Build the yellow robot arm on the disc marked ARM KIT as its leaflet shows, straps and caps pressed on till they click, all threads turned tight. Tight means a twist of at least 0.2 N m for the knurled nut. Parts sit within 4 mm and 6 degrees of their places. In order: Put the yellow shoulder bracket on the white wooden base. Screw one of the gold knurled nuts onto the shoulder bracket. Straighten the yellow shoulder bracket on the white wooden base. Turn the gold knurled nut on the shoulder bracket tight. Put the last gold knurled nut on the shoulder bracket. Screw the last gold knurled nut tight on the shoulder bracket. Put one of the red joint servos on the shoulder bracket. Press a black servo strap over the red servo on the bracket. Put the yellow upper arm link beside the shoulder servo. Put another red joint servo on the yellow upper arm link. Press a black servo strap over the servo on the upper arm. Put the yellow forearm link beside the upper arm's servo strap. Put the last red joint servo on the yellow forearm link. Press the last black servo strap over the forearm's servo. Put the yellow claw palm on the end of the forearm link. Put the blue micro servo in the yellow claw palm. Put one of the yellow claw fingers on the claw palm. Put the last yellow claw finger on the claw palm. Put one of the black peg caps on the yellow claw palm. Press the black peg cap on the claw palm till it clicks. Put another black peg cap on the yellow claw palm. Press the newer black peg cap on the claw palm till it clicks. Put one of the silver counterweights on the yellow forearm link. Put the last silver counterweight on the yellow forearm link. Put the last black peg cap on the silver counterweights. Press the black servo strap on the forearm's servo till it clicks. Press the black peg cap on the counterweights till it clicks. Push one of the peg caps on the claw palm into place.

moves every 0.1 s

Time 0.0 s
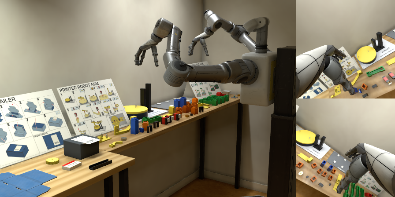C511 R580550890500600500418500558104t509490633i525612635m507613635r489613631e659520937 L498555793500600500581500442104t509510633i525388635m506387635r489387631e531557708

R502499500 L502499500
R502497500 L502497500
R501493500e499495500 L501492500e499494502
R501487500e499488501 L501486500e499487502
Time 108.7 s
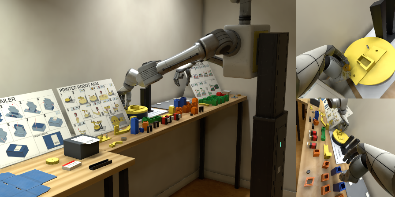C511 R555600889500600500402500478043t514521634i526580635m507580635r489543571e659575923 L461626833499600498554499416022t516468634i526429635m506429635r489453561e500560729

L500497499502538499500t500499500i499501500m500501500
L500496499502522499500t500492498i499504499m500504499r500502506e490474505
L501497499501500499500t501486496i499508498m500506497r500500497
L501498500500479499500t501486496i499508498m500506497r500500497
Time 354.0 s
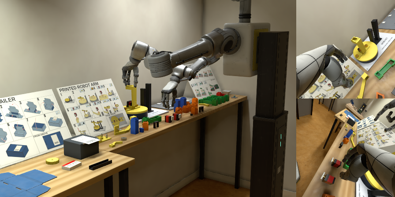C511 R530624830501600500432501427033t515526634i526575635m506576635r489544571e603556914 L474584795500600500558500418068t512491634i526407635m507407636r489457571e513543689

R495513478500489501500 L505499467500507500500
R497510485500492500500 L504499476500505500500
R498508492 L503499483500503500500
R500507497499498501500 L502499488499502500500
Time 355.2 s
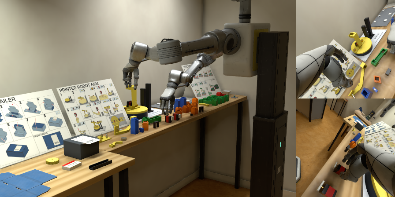C511 R527632822500600500442500419033t515526634i526575635m506576635r489544571e596558907 L475585780500600500550500413068t512491634i526407635m507407636r489457571e521530676

hold
hold
hold
R502499501
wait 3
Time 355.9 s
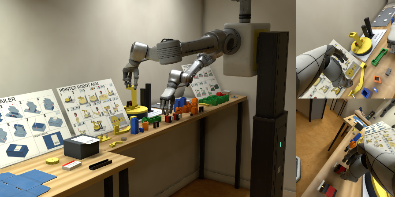C511 R528632822500600500442500419033t515526634i526575635m506576635r489544571e596558908 L475585780500600500550500413068t512491634i526407635m507407636r489457571e521530676

R501505500
R501510501500500501500
R501510501
R502508500
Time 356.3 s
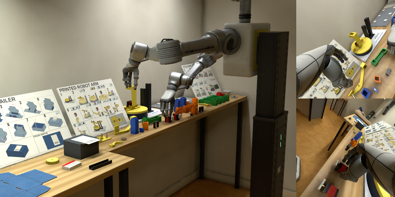C511 R527636823500600500442500419033t515526634i526575635m506576635r489544571e597560907 L475585780500600500550500413068t512491634i526407635m507407636r489457571e521530676

R502506500
R501503500t500502500i500498500m500498500
R501501500t501505500i500495500m500495500
R501501500i500495500
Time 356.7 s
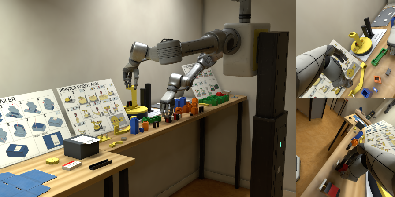C511 R527637823500600500442500419026t515529634i526572636m506572635r489544571e597561906 L475585780500600500550500413068t512491634i526407635m507407636r489457571e521530676

Rt501504500i500495500m500495500
Rt501504500i500495500m500495500
Ri500495500m500495500
Rt501504500i500494500m500495500
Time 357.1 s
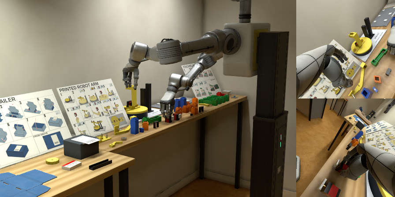C511 R527638823499600500442500419018t516533634i526567636m506567636r489544571e597562906 L475585780500600500550500413068t512491634i526407635m507407636r489457571e521530676

Rt500501500i500499500m500499500
Rt501513496i499494498m500495497r500500499
Rt503525491i498489496m500490495r500500497
Rt504532487i497485494m499485493
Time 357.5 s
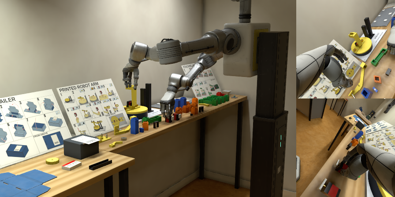C511 R527638823499600500442500419015t516535634i526566636m507566635r489544569e597562906 L475585780500600500550500413068t512491634i526407635m507407636r489457571e521530676

R502497500t503530488i497484494r500500497
R502491500t503531488i497483494m499484493r500500497
R500482501t503531487m500485493r500500497
R494471503t503531487r500500497
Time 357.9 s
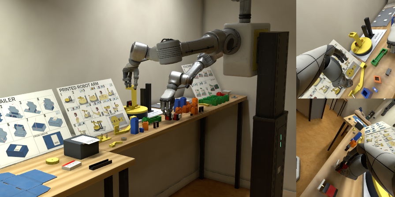C511 R527632823499600500442500419014t516535634i526565636m507565635r489544565e597559907 L475585780500600500550500413068t512491634i526407635m507407636r489457571e521530676

R486463506t503531487i497483493r500501497
R475457510t503531487r500501497
R467453512t503531487
R463452514t503531487r500501498
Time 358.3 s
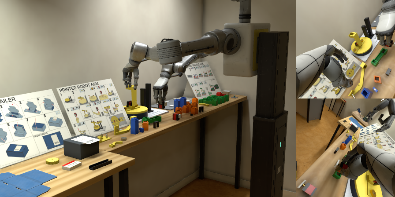C511 R515614827499600500442500419014t516535634i525565636m507565635r489545562e590544909 L475585780500600500550500413068t512491634i526407635m507407636r489457571e521530676

R462452515t503531487
R463452515500501500500t503531487r500501499
R462452515t503531487
R462452515t503531487
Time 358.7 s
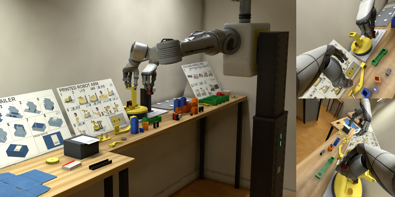C511 R498594834500600500441500419014t516535634i525565636m507565635r489546561e583528905 L475585780500600500550500413068t512491634i526407635m507407636r489457571e521530676

R461453515t503531487e481477480
R460461516t503531487e479484475
R459470517t503531487e478490470
R462483515t503531487
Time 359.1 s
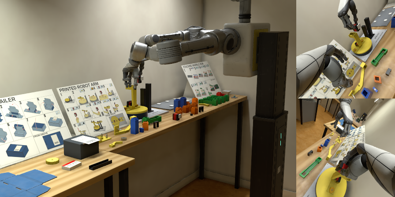C511 R479579841500600500441500419014t516535634i525565636m507565635r489546561e575520896 L475584780500600500550500413068t512491634i526407635m507407636r489457571e521530676

R468494513t503531487
R477503510501501500500t503531487
R485506507t503531487
R494508504t503531487i498484494
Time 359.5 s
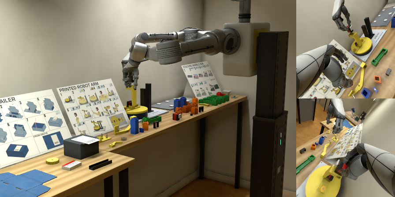C511 R469580845501600500441500419014t516535634i525565636m507565635r489546561e568522884 L475585780500600500550500413068t512491634i526407635m507407636r489457571e521530676

R500508502t503531487
R502506501t503531487
R502504500t503531487
R502502500t503531487
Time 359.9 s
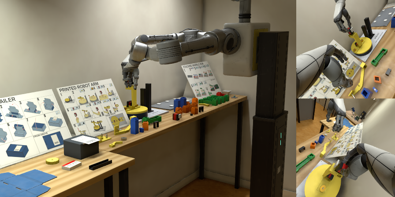C511 R469583845500600500441500419014t516535634i527565636m507565635r489546561e568524883 L475584781500600500550500413068t512491634i526407635m507407636r489457571e521530676

R502501500t503531487
Rt503531487
Rt503531487
Rt503531487
Rt503531487
Rt503531487
Rt503531487
R503498500t503531487
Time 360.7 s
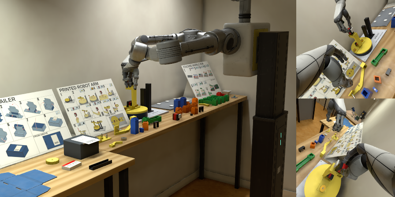C511 R469583845500600500441500419014t516535634i527565636m507565635r489546561e568524883 L475585780500600500550500413068t512491634i526407635m507407636r489457571e521530676

R504498500t503531487
Rt503531487
Rt503531487
Rt503531487
Rt503531487
R502499500499500500500t503531487
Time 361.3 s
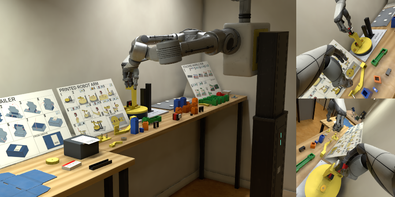C511 R469583845500600500441500419014t516535634i527565636m507565635r489546561e568524883 L475585780500600500550500413068t512491634i526407635m507407636r489457571e521530676

R501500501498501498500t503531487
R501501501498502498500t503531487
R501502500t503531487
R502503501t503531487
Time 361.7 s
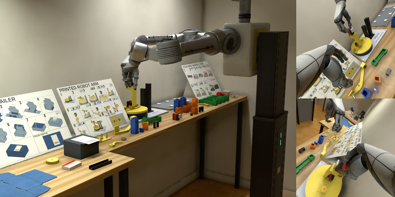C511 R469584845502600498439500420014t516535634i527565636m507565635r489546561e567525881 L475585780500600500550500413068t512491634i526407635m507407636r489457571e521530676

R503503500t503531487
R503503500t504531487
R503504500t504531487
R502504500t504531487
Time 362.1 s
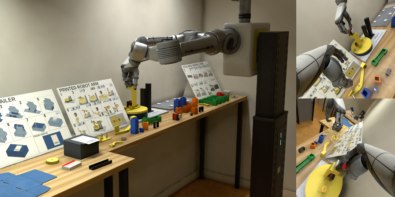C511 R469586845502600498439500420014t516535634i527565636m507565635r489546561e567526881 L475585780500600500550500413068t512491634i526407635m507407636r489457571e521530676

R502504500t504531487
R503503500t504531487
R503503500t504531487
R502503500t504531487
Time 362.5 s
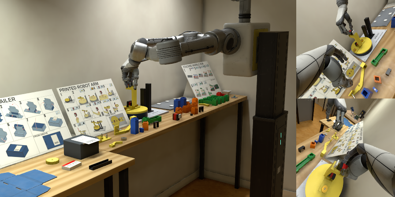C511 R469588845502600498439500420014t516535634i527565636m507565635r489546561e567528881 L475585780500600500550500413068t512491634i526407635m507407636r489457571e521530676

R502503500t504531487
R503502500t504531487
Rt504531487
Rt504531487
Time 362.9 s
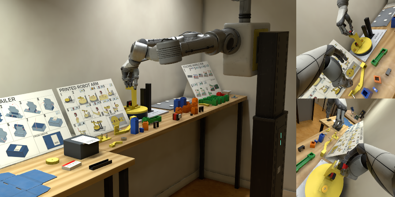C511 R469589845502600498439500420014t516535634i527565636m507565635r489546561e567528880 L475584780500600500550500413068t512491634i526407635m507407636r489457571e521530676

Rt504531487
Rt504531487
Rt504531487 Li500499500m500501500
Rt504531487 Lt499504501i498494501m499513496
Rt504531487 Lt498511501i494487501m498536478
Rt504531487 Lt497515500i493485499m499541458
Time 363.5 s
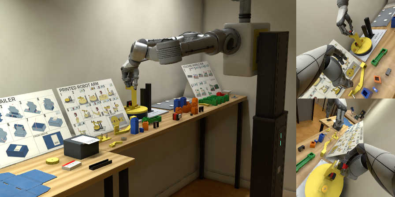C511 R469589845502600498439500420014t516535634i527565636m507565635r489546561e567528880 L475585780500600500550500413068t511497635i523399637m506426628r489457571e521530676

Rt504531487 Lt498513498i493489497m501527457
Rt504531487
Rt504531487 Lm501503490
Rt504531487m499486494 Li500499500m500500494
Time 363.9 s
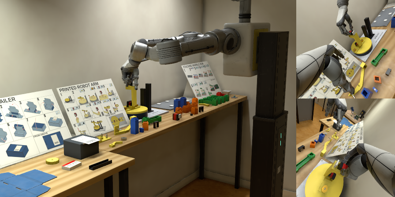C511 R469589845502600498439500420014t516535634i527565636m507565635r489546561e567528880 L475585780500600500550500413073t509509633i516388634m507453585r489457571e521530676

Rt504531487
Rt504531487
Rt504531486i496484493
Rt504531486
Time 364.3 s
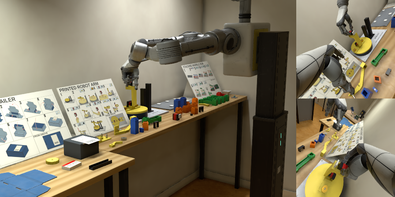C511 R469589845502600498439500420014t516535634i526565636m507565635r489546561e567528880 L475585780500600500550500413074t509510633i516387634m507453581r489457571e521530676

Rt504531487
Rt504531487
Rt504531487
Rt504531487
Rt504531487
Rt504531487
Rt504531487
Rt504531487
Rt504531487
Rt504531487
R503499500t504531487
Rt504531487
Rt504531487
Rt504531487
Rt504531487
Rt504531487
Rt504531487
Rt504531487m499485493
Rt504531487
Rt502519494i498490497m499491497
Rt500503499i500498499m499498499
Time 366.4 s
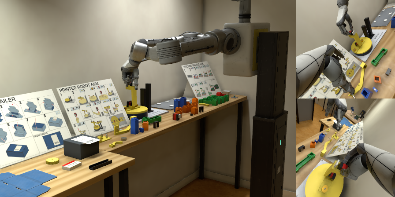C511 R469589845502600498439500420014t516535634i525565635m508565635r489546561e567528881 L475585780500600500550500413074t509510633i516388634m507453581r489457571e521530676

R502500500t500499500i500501500m500501500
R502501500
Ri500501500m500501500
Rt500500499i500501500m500501500
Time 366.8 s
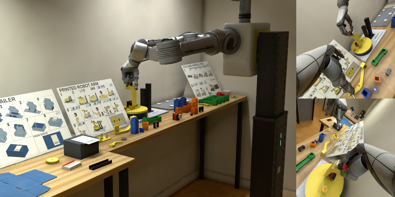C511 R469590845502600498439500420018t516533634i526567635m507567635r489546561e567528880 L475585780500600500550500413074t509510633i516388634m507453581r489457571e521530676

Rt500497500i500504500m500504500
Rt499495500i500506500m500507500r500498504
Ri500504500m500504500r500497507
R503498500t500498500i500502500r500498507
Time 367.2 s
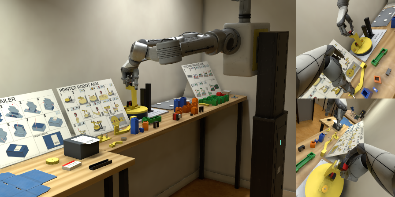C511 R469590845502600498439500420028t515528634i526572635m507573635r489544565e567529880 L475585780500600500550500413074t509510633i516388634m507453581r489457571e521530676

R503495500r500500506 L503501501500502500500t501494501i500507501
R503487500t500501500 L507506502500506500500t502490501i500511501
R506479502500502500500r500500502 L513513504500510500500t502489501i500511501
R517473507500506500500r500500501 L519521506500516500500t502490500i500510500
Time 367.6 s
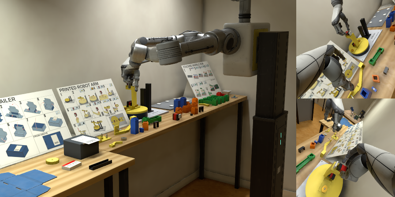C511 R470585845502600498439500421028t515529634i526573635m507573635r489544570e568526883 L477588781500600500542500409058t510500634i516399635m507453581r489457571e521531676

R531474513500510500500 L524528508500522500500t502490500i500510500
R545486519500515501500e538480559 L528533510500525500500t502490500i500510500
R555497523500519501500 L531536511500528500500t502489500i500510500
R562504525500520500500 L533539511500530500500t502490500i500505500
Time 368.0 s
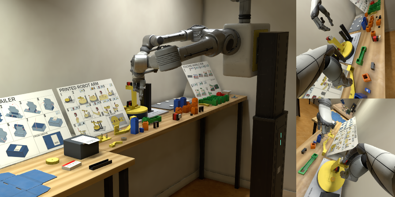C511 R487579853500600499423500436027t515529634i526573635m507573635r489544571e584517907 L489602785500600500506500400039t512487634i517412636m507453581r489457571e520538679

R563505524499521499500 L533540511500531500500t501497500i500505500
R564506523499522499500 L532540510500530499500t500499500i500504500
R564507524500522499500 L528536510500527500500t500499500
R562507525500521499500 L524530508500523500500
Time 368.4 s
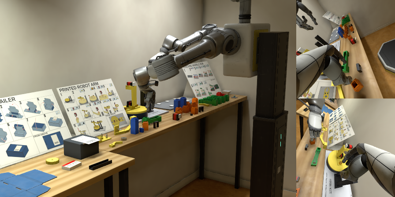C511 R513581863500600499407499464027t515529634i526573635m507573635r489544571e608517926 L502620790500600500463500407032t513483634i517417635m507453581r489457571e517549686

R558506523500520499500 L520524507499519500500t500499500i500503500
R551505520500517499500 L516519505499514500500t500492499i500510498m500500497r500499498
R542504517501514499500 L510515503500509500500t500501500i499500500m500501500r500499500
R532503513501511499500 L506511501500505500500t500501500i500496500m500500501r500500501
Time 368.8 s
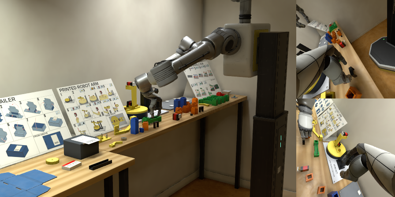C511 R535583872499600499401499489027t515529634i526573635m507573635r489544571e627522934 L508629792500600500443500418024t514478633i516423635m507453579r489456570e516556692

R524503509501509499500 L503508500
R517502507500506499500 L501506500i500498500
R512501505500504499500 L501504500
R508501503 L501502500
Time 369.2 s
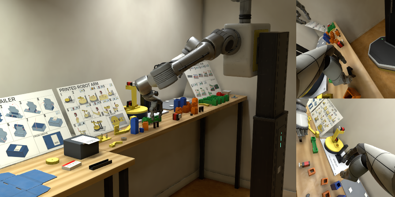C511 R543584875499600499400499500027t515529634i526573635m507573635r489544571e634524936 L509632792500600500442500418030t513481634i516417635m507453581r489457571e516558693

R506500502501502499500 L501501500
R505500501
hold
hold
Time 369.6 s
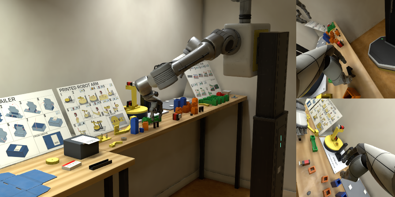C511 R545584875500600500400500501027t515529634i526573635m507573635r489544571e635524936 L509633792500600500442500418030t513481634i516417635m507453581r489457571e516559693

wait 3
R501500500
R500500500
hold
hold
L501500500
